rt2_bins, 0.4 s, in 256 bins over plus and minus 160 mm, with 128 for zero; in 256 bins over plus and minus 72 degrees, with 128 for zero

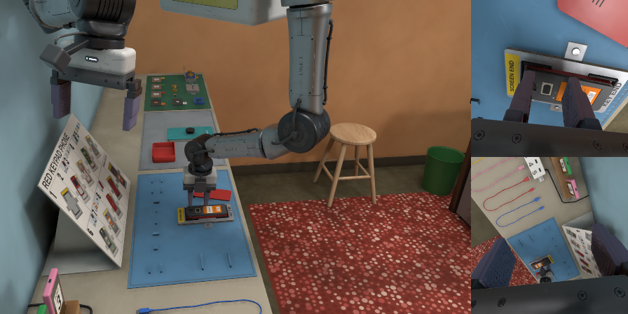R 527 168 517, 20 -3 -98, 52 -84 13, 94. L 90 -27 48, 3 -7 -100, -71 70 -7, 36. Base. Camera 879 695 771, -71 -52 -48, -60 80 2

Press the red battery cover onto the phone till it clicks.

0 128 128 128 128 128 128 0 128 128 135 129 129 128 157 128 128 128
